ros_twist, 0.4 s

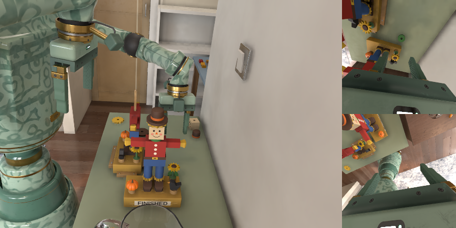R 361 -243 394, -9 0 -100, 0 -100 0, 110. L 567 -7 189, 4 -17 -98, 97 25 0, 56. Base. Camera 604 -717 635, -7 88 -48, 99 12 8

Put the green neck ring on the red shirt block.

right_twist: {linear: {x: 0.000, y: 0.000, z: 0.000}, angular: {x: 0.00, y: 0.00, z: 0.00}}
right_gripper: {position: 0.110}
left_twist: {linear: {x: 0.013, y: -0.004, z: -0.268}, angular: {x: -0.24, y: -0.08, z: 0.11}}
left_gripper: {position: 0.056}
cmd_vel: {linear: {x: 0.000, y: 0.000}, angular: {z: 0.000}}
